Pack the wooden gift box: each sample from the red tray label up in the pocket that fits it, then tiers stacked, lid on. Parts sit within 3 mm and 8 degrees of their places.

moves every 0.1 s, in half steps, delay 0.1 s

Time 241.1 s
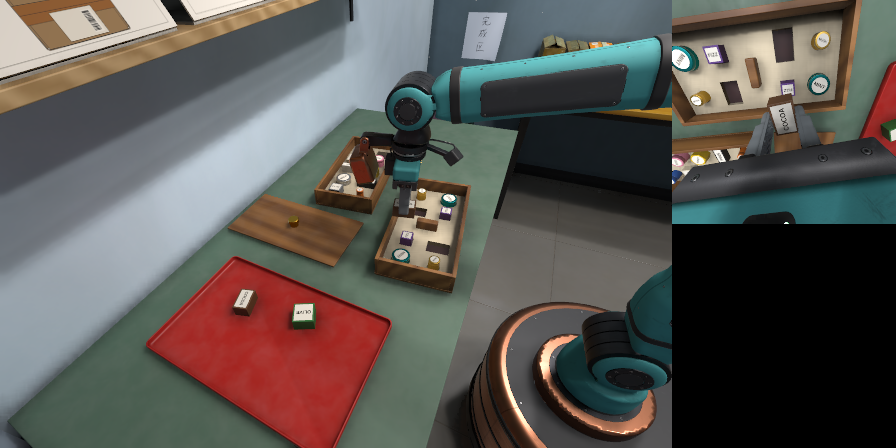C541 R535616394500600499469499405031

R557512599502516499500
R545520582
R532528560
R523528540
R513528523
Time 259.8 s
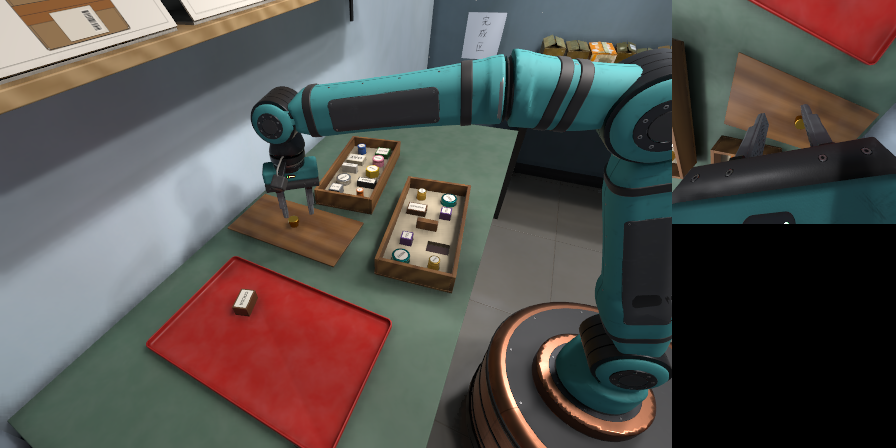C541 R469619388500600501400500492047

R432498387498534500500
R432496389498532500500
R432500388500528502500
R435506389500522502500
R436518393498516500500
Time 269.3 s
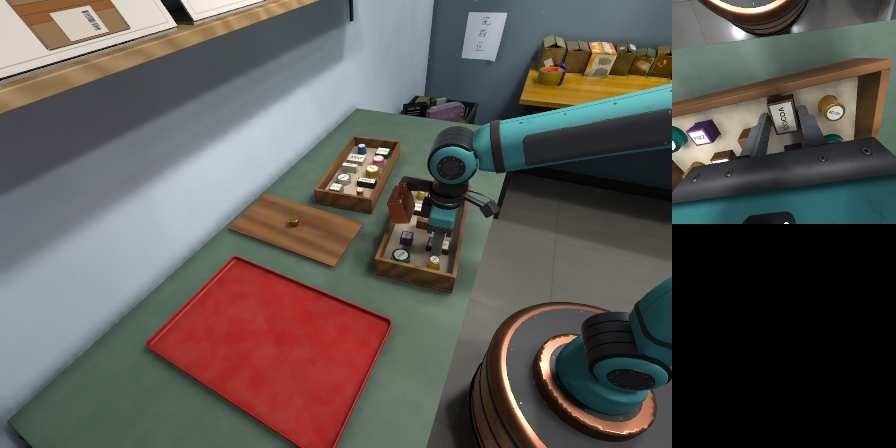C541 R551638379500600500463500407039

R502488499
R502474499
R502452499
R503434501
R501424513
R496424527
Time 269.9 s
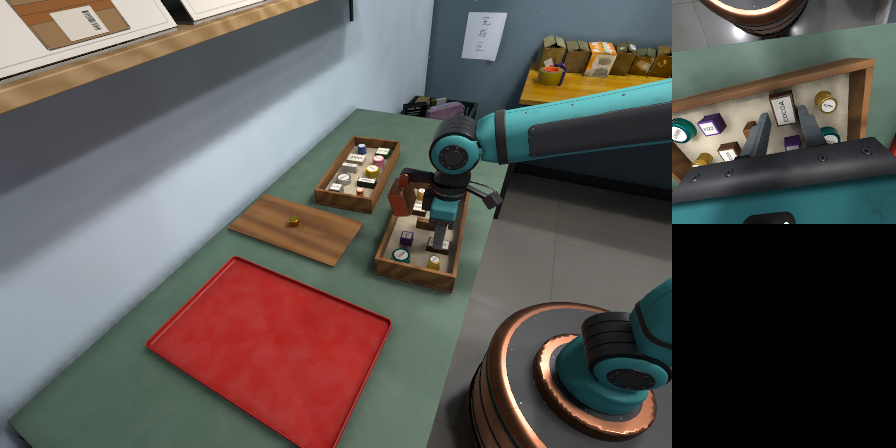C541 R551629379500600500463500407039

R491444558
R488470578500500500493
R488508578
R492532561
R496542534
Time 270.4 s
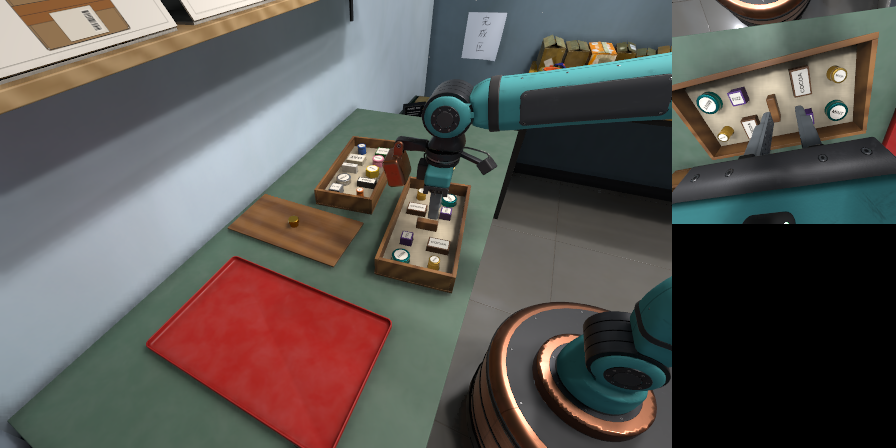C541 R548622393500600499463499407032

R500534517
R501520504
hold
hold
hold
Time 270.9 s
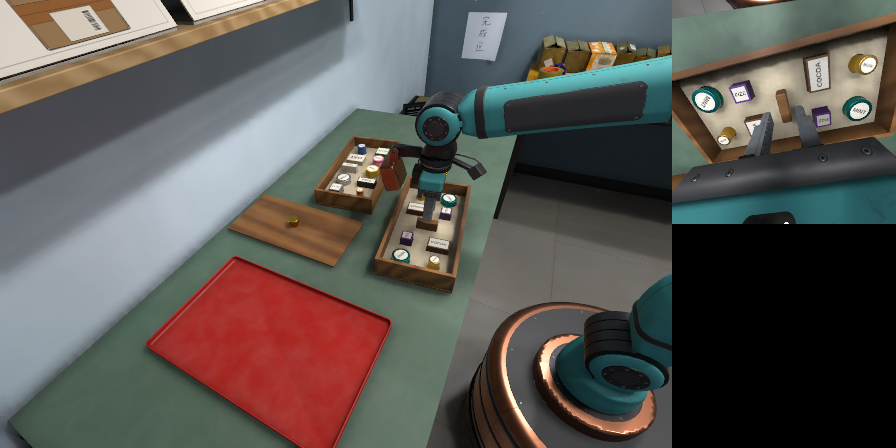C541 R548628396500600499463500407032

R502514499
R502532499
R502548499
R501548497
R501536497
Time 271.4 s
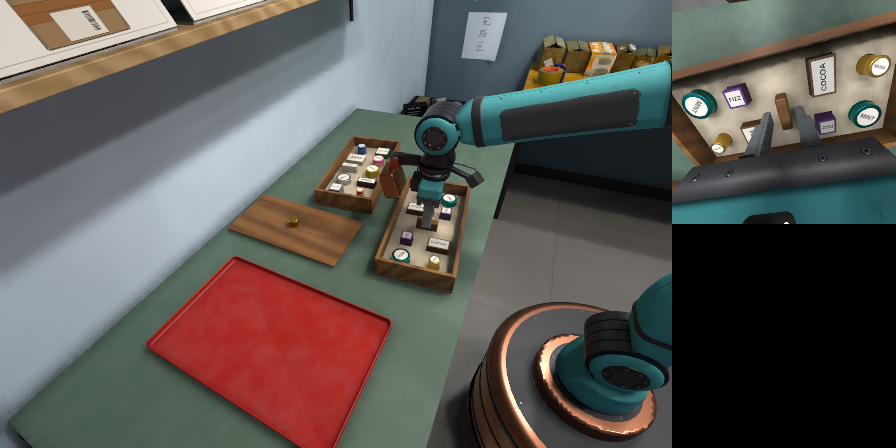C541 R548635396500600500463500407032

R502522499
R502510499
hold
hold
R500498500500500500468
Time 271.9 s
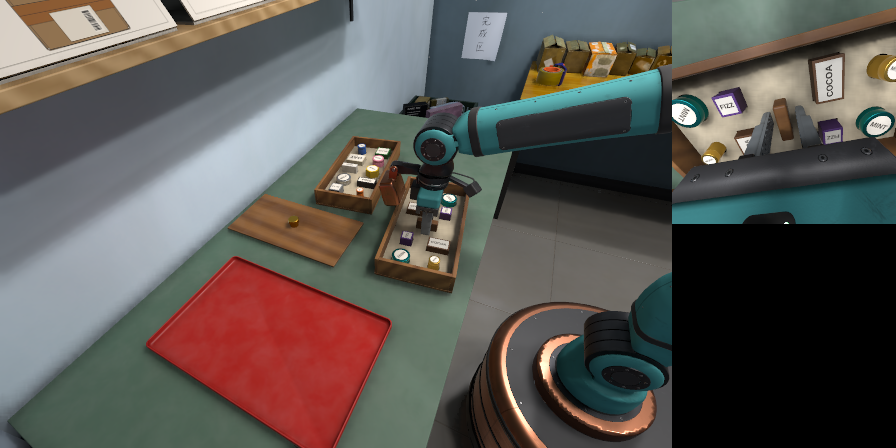C541 R548638396500600500463500407032

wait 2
R502498499
R502496499
R502492499
R502486499
R502472499
R502458499
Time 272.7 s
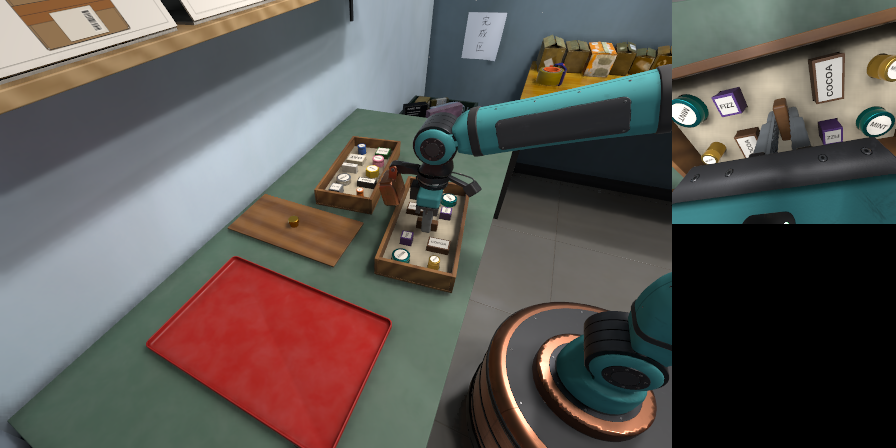C541 R548637396501600499463500407016

R502438499
R501420502
R493414514
R481418529
R466432555
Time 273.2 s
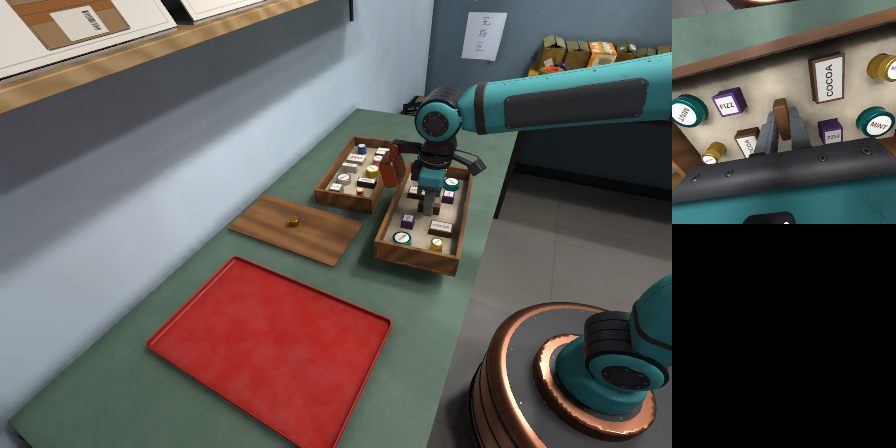C541 R547622398500600499463500407016

R453446577
R444462598
R437474607
R435484614
R434488615
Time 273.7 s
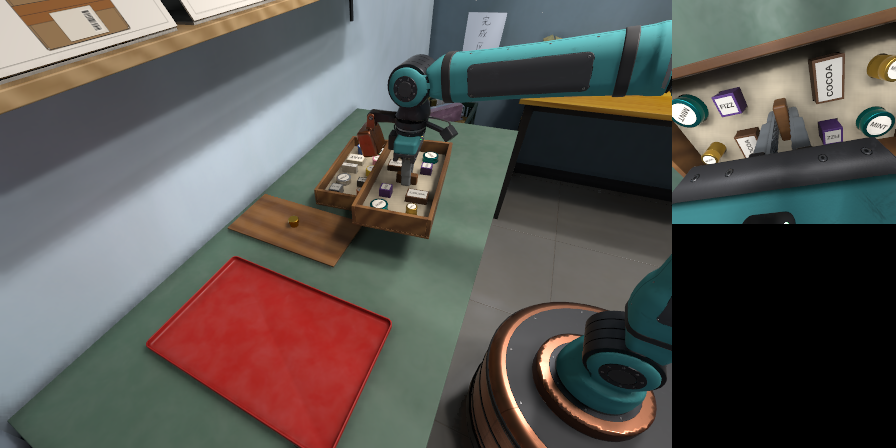C541 R534615419500600499463499407016

R434492615
R432494615503500501500
R432494615
R433492613
R436492605
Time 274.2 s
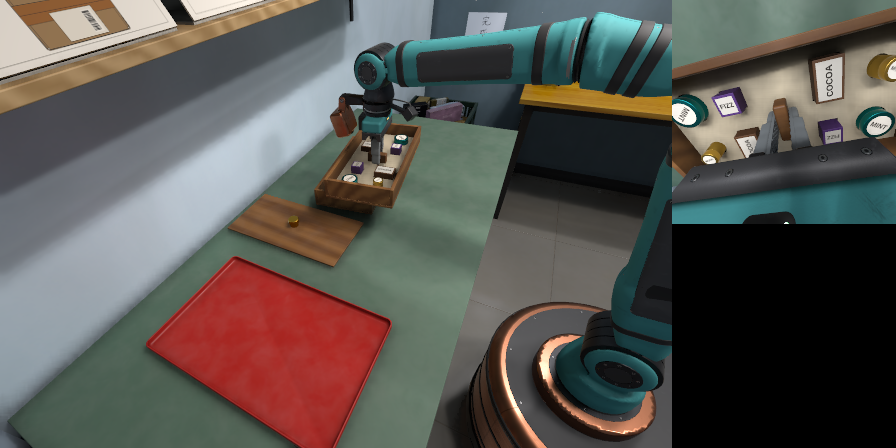C541 R519615445500600500463500407016

R443494596
R451498582
R460502568
R471508550
R480510536
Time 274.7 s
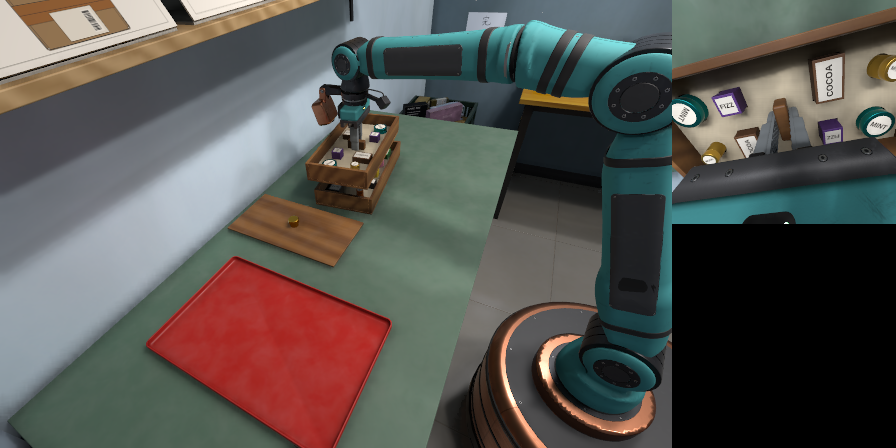C541 R508617463500600500463500407016

R488512520
R495510509
R498508501
R500506500
hold
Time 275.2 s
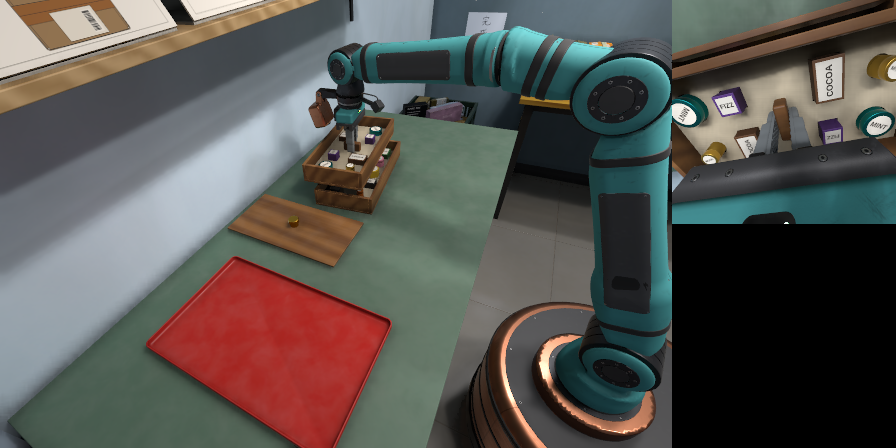C541 R506621466500600500463500407016

R501496497
hold
hold
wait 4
R514492492
R527494487
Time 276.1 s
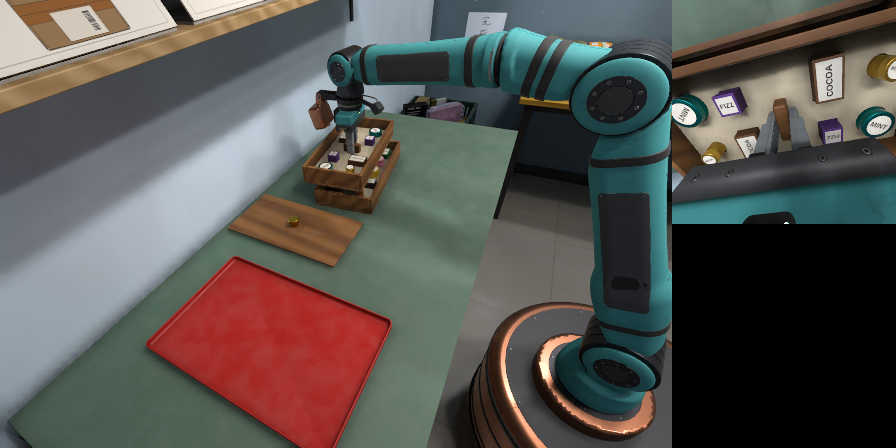C541 R506622466500600500463500407016

R535498484
R533500485
R522502489
R512502493
R505502496
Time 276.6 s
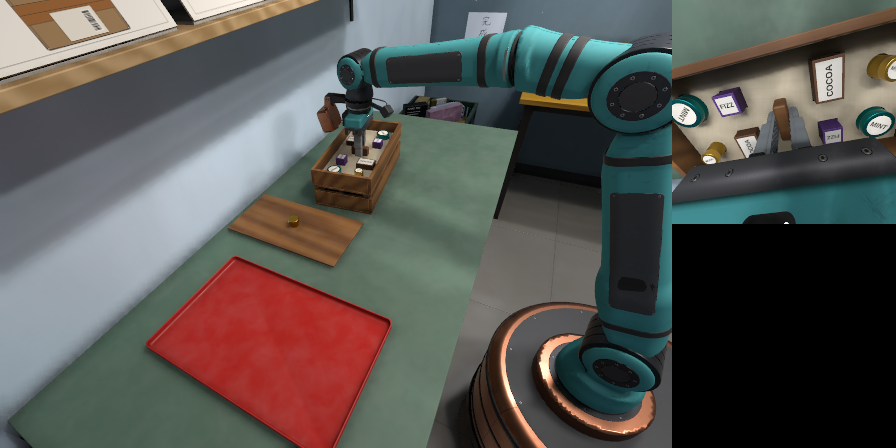C541 R512623463500600500463500407016

R501502497
R501502497
R501502497
R501500497
R502498499
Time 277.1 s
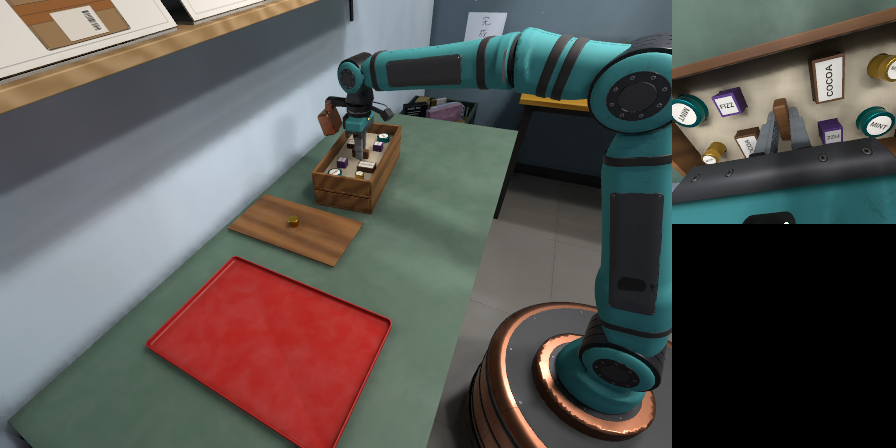C541 R512626463500600499463499407016

hold
R503494497
hold
hold
hold
R501498497500500500512
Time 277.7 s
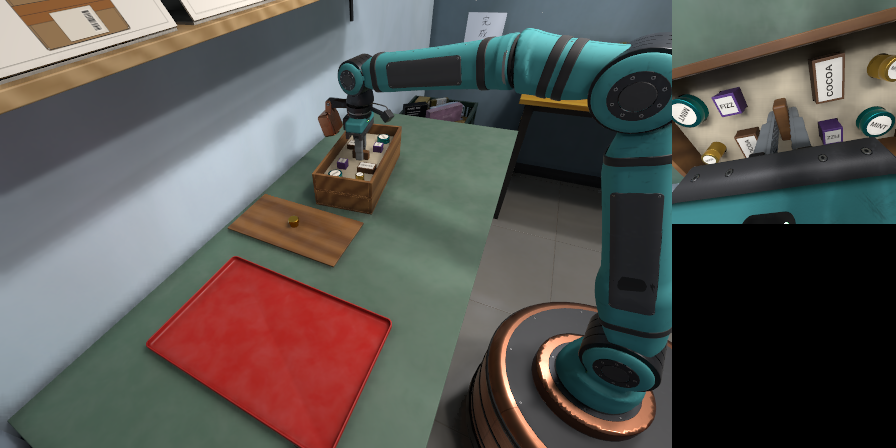C541 R512626463500600500463500407016

hold
hold
hold
R502492499
R501480497
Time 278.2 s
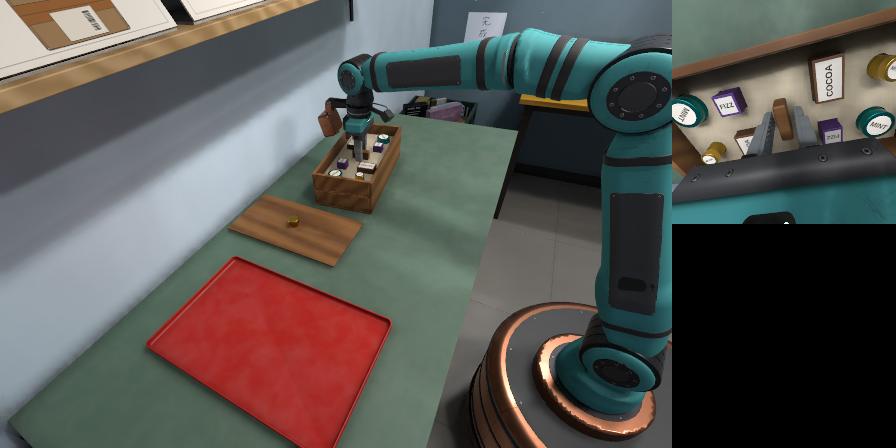C541 R512626463500600500463500407028

R501460497
R501438497
R493432488500496500500
R477444470500486500500
R461464451500476500500
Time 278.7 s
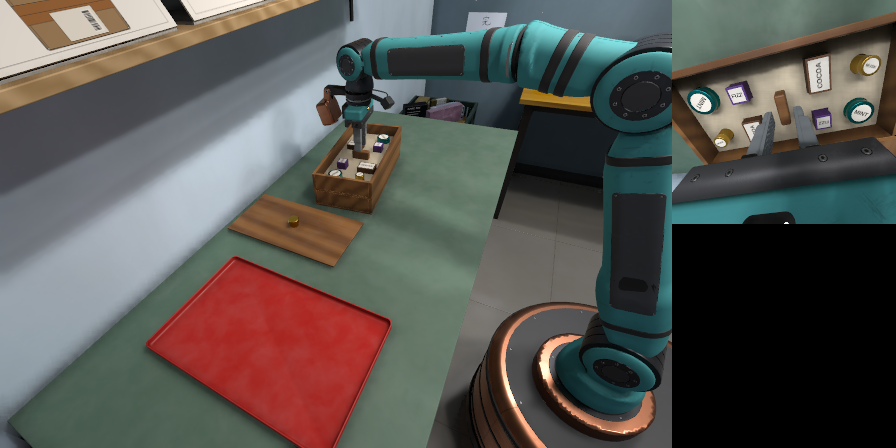C541 R511615462500600500466500406028

R453482441500466500500
R451492438500460500516
R453496440500458500500
R454498442500456500500
R457498445500456502500
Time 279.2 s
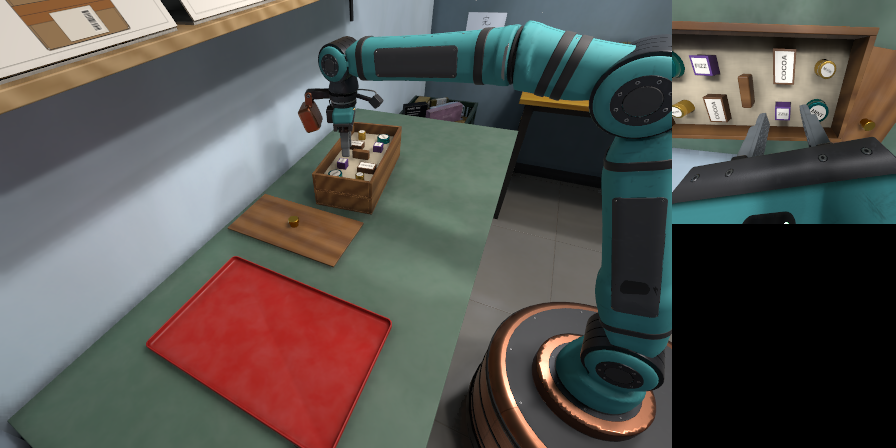C541 R500613449501600500495500400044

R457498446498456502500
R459498447498458500500
R460498448500458500500
R461500448500458500500
R462500449500456502500
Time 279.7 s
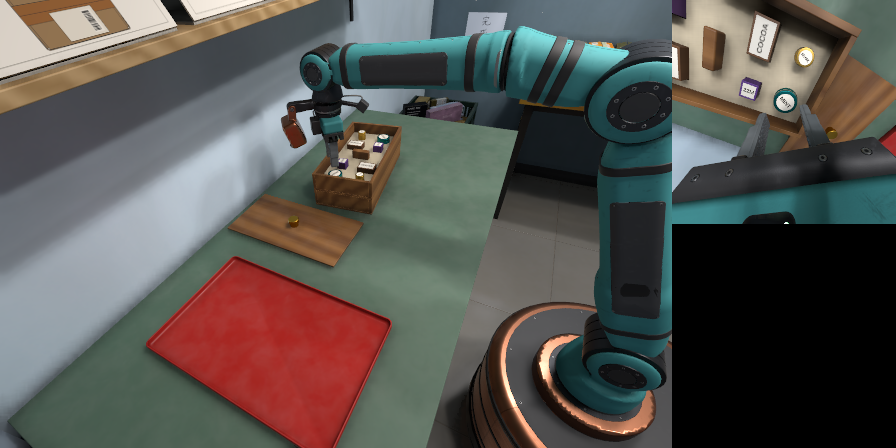C541 R490613438500600500528500404044

R461502449499456502500
R460506451500456500500
R459508449500458500500
R461510450500458500500
R460512447499458502500
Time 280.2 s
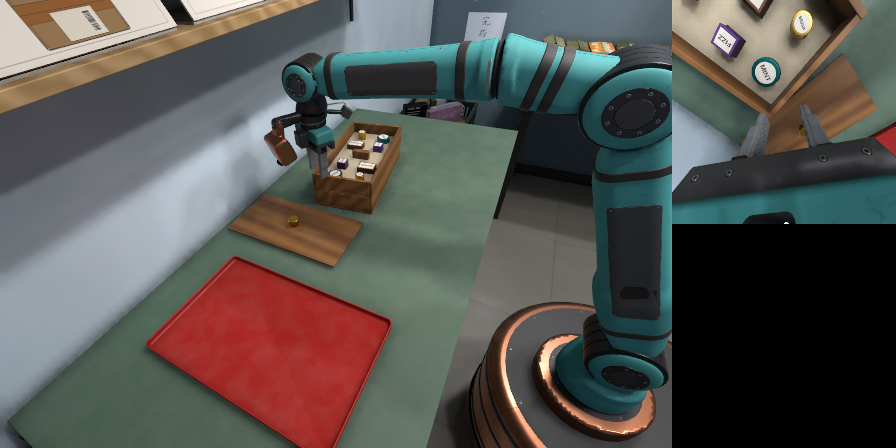C541 R481615427500600500558500419044

R459518447500458500500
R457522445500456500500
R457530446500456500500
R457536445499456501500
R461546449498464501500
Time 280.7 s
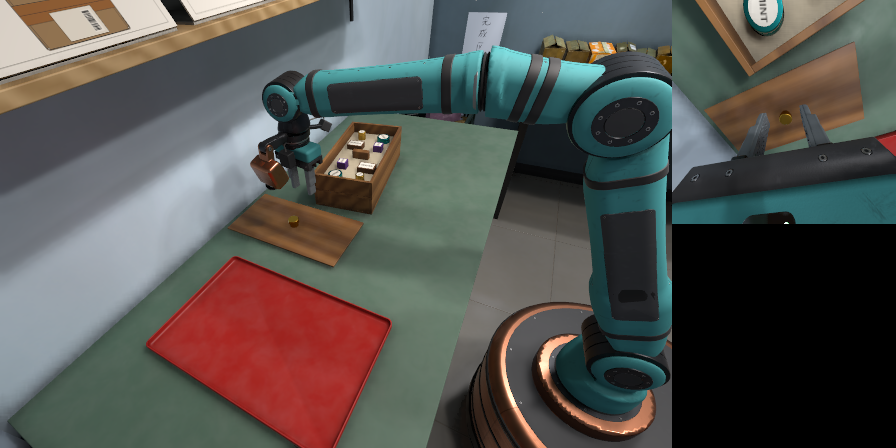C541 R472621415500600500582500443044

R465554454500476500500
R475554466500488500500
R485544478
R495528491
R501512497
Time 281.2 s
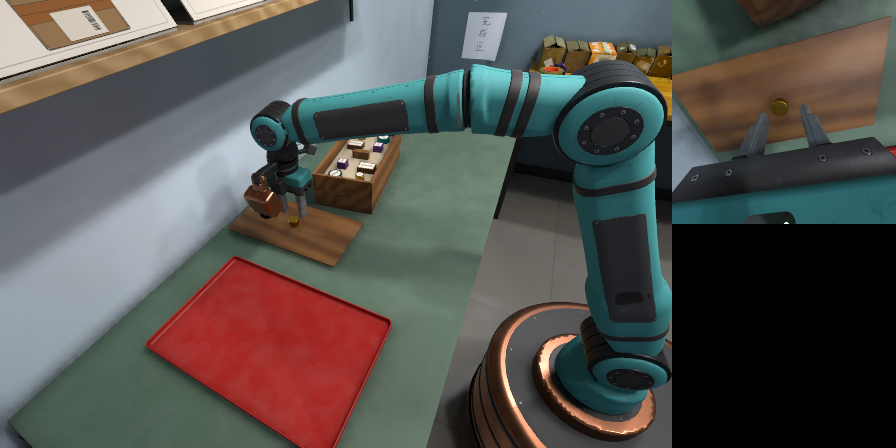C541 R466632409500600500588500452044

hold
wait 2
R496496502
R492500507
R492512507
R496526502
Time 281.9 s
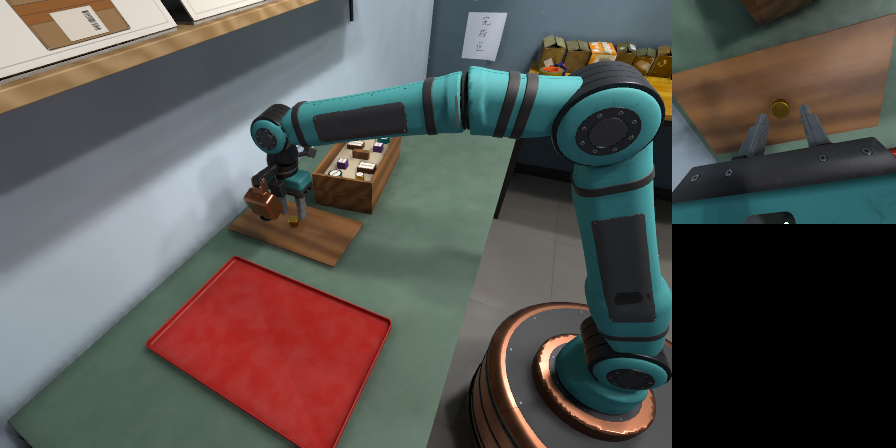C541 R465633409500600500588500452044

R500534500
R501534497
R502526499
R502516499
R502506499
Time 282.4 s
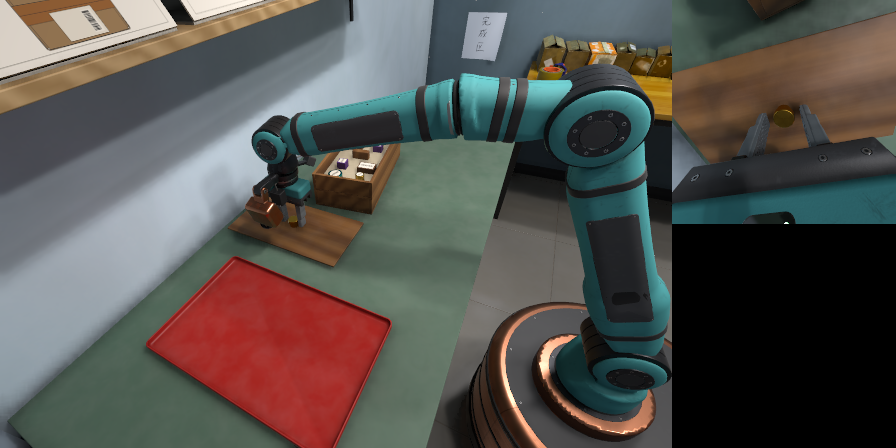C541 R465640409500600500588500452044

hold
hold
R502496499500500500460
R502496499500500500460
R502496499500500500460
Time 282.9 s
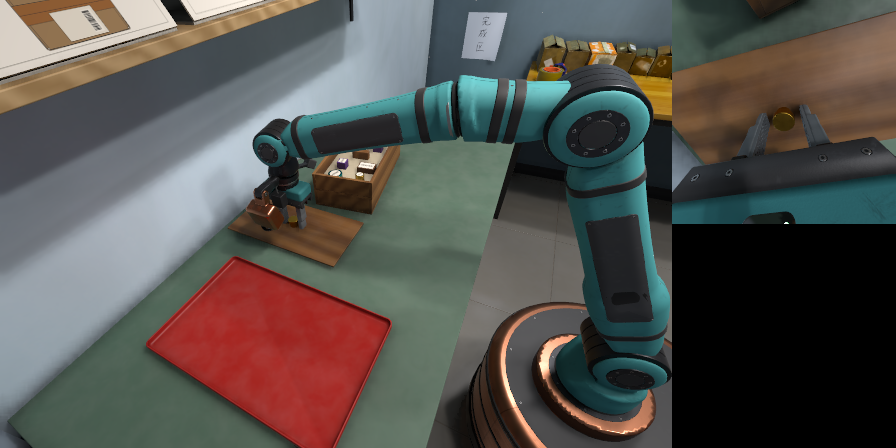C541 R465641410500600500588500452029

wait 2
R502492499
R502486499
R502472499
R501458497
R501440497
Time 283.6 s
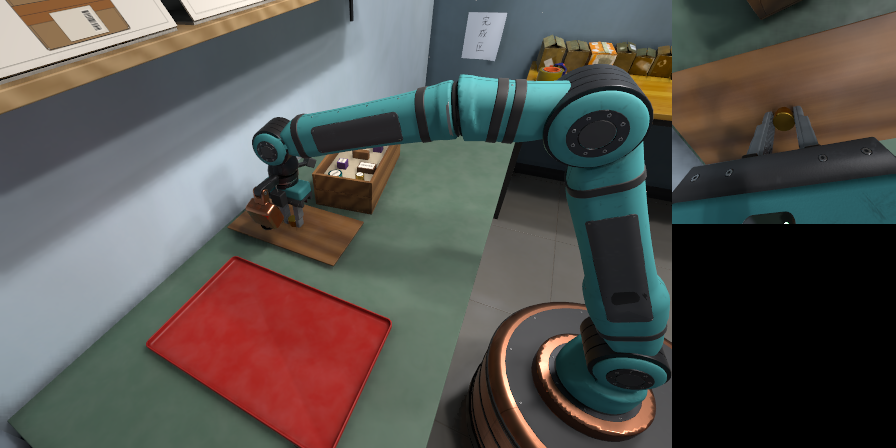C541 R465639410500600500588500452027

R501424497
R502408499
R502396499
R502392499
R504392503
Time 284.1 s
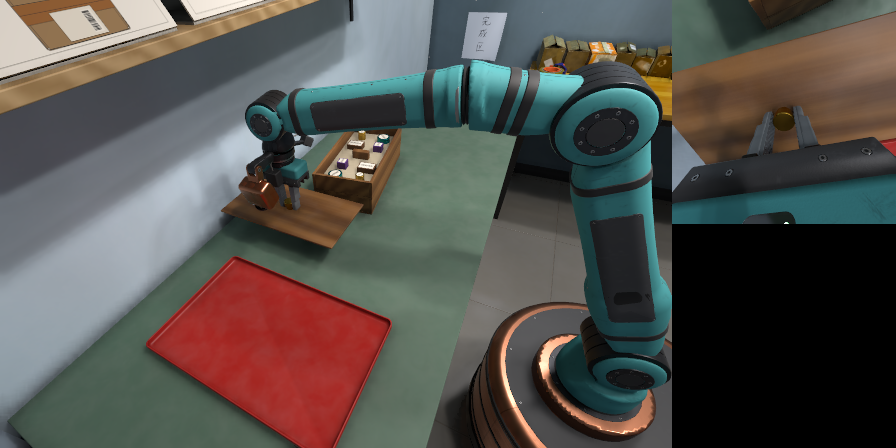C541 R465621409500600500588500452027

R517404511500510500500
R533418523500520500500
R547440535500532500500
R556456541500538500500
R555470545501542502500
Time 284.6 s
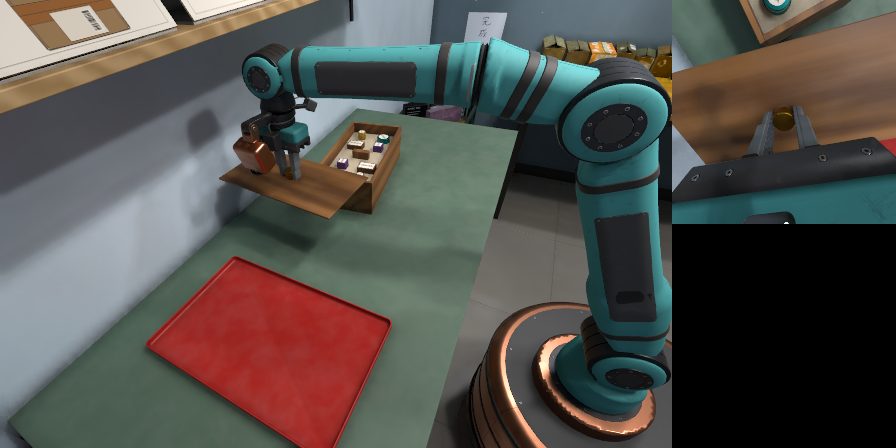C541 R470603414500600499581499441027

R555480543500542500500
R552486542501542499500
R549490544501542499500
R546494544503542500500
R547496544502542501500
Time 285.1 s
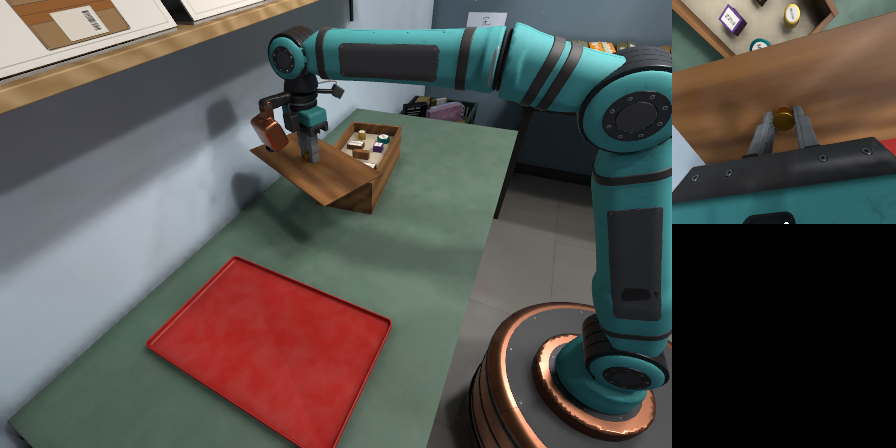C541 R482601424500600500557500418027

R546494543500542500500
R544494545500544500500
R541494545500542500500
R540496547500542500500
R540494548500542500500
